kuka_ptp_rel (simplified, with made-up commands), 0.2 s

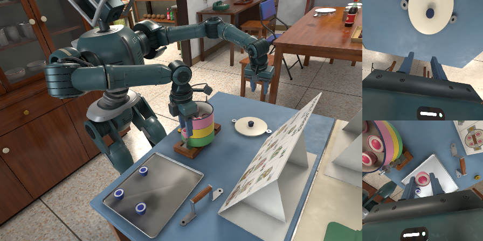R joints 109 27 -110 90 -73 79 -6, 494 -109 193, 1 0 -100, 90 -44 0, 35. L joints 96 35 -102 66 -95 92 -59, 582 312 163, 0 26 -97, -100 -1 0, 44. Torso joints 349. Base. Camera 899 -582 667, -55 61 -57, 79 61 -11

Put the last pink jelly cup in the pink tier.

R: PTP_REL {A1 0.09, A2 -6.84, A3 2.01, A4 -1.87, A5 1.20, A6 0.67, A7 5.37}
R: GRIP(30.1)
L: PTP_REL {A1 0.01, A2 0.04, A3 0.01, A4 0.05, A5 0.00, A6 0.00, A7 0.01}
